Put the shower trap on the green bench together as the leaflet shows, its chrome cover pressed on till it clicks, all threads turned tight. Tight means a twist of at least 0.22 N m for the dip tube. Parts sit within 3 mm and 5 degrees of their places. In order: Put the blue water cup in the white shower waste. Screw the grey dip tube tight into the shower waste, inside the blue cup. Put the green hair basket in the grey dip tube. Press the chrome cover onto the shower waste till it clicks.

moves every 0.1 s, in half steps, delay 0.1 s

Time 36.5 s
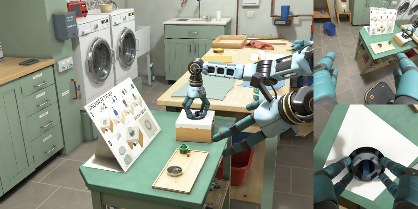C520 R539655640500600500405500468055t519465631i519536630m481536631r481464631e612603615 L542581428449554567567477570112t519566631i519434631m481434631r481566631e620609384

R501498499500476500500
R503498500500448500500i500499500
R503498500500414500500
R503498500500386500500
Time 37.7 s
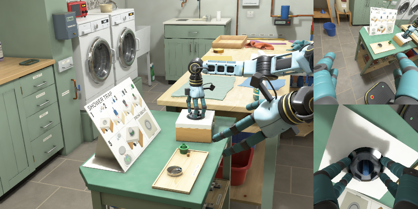C520 R539655640500600500536500407056t518464631i519536631m481537631r481464631e612599617 L542581428449554567567477570112t519566631i519434631m481434631r481566631e620609384

R501498501500356500500
R501498501500354500500
R501498501500354500500
R503498500500354500500
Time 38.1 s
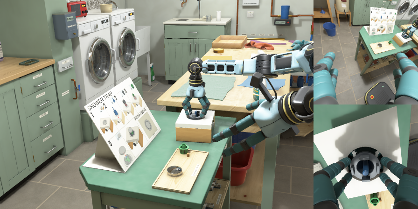C520 R539655640501600500591499459056t518464631i519536631m481537631r481464631e612597617 L542581428449554567567477570112t519566631i519434631m481434631r481566631e620609384

R501498499499356501500
R501498499499356501500
R501498499499356501500
R501498501501356501500
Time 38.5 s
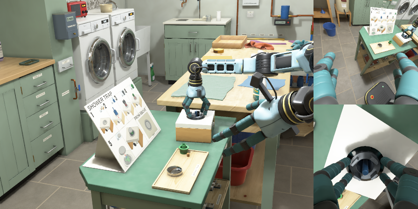C520 R539655640501600499594499535056t518464631i519536631m481537631r481464631e612596618 L542581428449554567567477570112t519566631i519434631m481434631r481566631e620609384

R503498500501356501500
R503498500501356501500
R501498499500354500500
R501498499500358500500e497504497
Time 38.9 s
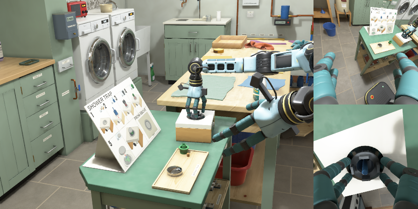C520 R539654640501600500543499590056t518464631i519536631m481537631r481464631e612595619 L542581428449554567567477570112t519566631i519434631m481434631r481566631e620609384

R501498499500374500500
R501500499500396500500
R503500500500432500500
R503500500500462500500
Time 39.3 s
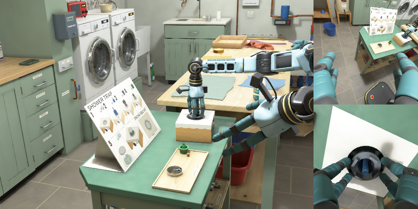C520 R539654640500600501478499598056t518464631i519536631m481537631r481464631e612595619 L542581428449554567567477570112t519566631i519434631m481434631r481566631e620609384

hold
hold
hold
hold
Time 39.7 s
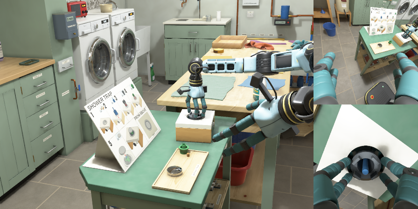C520 R539655640500600501468500595056t518464631i519536631m481537631r481464631e612595619 L542581428449554567567477570112t519566631i519434631m481434631r481566631e620609384

Rt500506500i500494500m500494500r500506499
Rt500512500i500488500m500488500r500512499
Rt500512500i500488500m500488500r500512499
Rt500504499i500493499m500494499r500506499
Rt500513496i500478493m500480494r500519494
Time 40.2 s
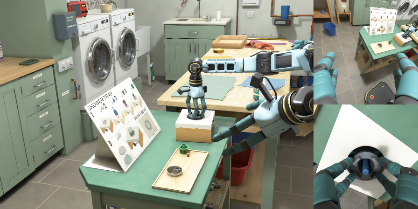C520 R539654640500600501468500595045t518470631i519531631m481530631r481471631e612595619 L542581428449554567567477570112t519566631i519434631m481434631r481566631e620609384

Rt500523492i500464485m500466486r500533487
R503498500500504500500t500526491i500461483m500464484r500536484
R503498500500524500500i500463484m500465485r500535485
R503498500500552500500t500524492r500534485
